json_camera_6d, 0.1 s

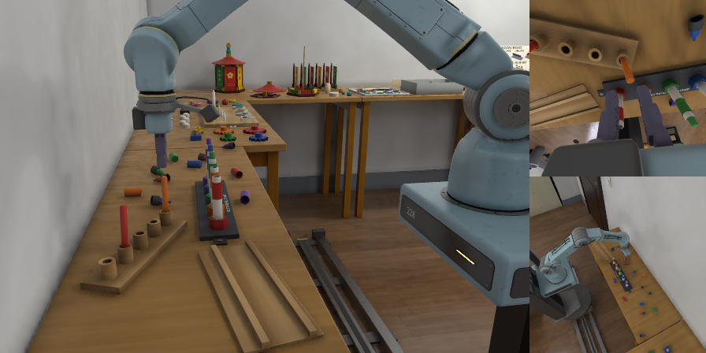R -185 -30 818, 0 95 30, -18 -30 94, 22. Base. Camera 361, 0 -95 -30
{"arm": {"position": [-0.185, -0.030, 0.818], "rotation": [-0.984, 0.052, -0.168, -0.175, -0.299, 0.938], "gripper": 0.022}, "base": [0.000, 0.000, 0.000]}

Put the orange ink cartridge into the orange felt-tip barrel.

{"arm": {"position": [-0.185, -0.020, 0.826], "rotation": [-0.984, 0.034, -0.173, -0.176, -0.272, 0.946], "gripper": 0.022}, "base": [0.000, 0.000, 0.000]}
